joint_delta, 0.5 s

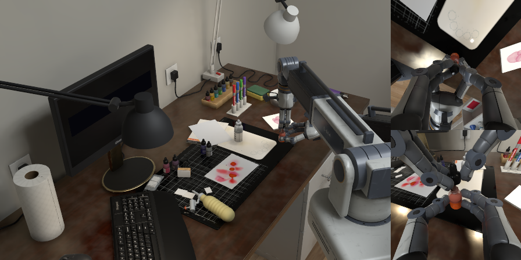R joints -15 68 156 80 -46 -10, 663 171 82, 39 84 -38, 91 -42 0, 18, tips 0 -19 145, 12 16 146, -12 16 146. L joints 0 89 193 0 -88 166, 667 175 135, 1 1 -100, 97 -24 1, 10, tips 0 14 145, 12 -13 146, -12 -13 146. Torso joints 634. Camera -788 723 1113, 83 -12 -54, -17 -98 -4

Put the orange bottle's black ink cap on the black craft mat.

R500500500500500500485t500520492i500484493m500484493 L500513500500486523490t500492497i500508497m500507498
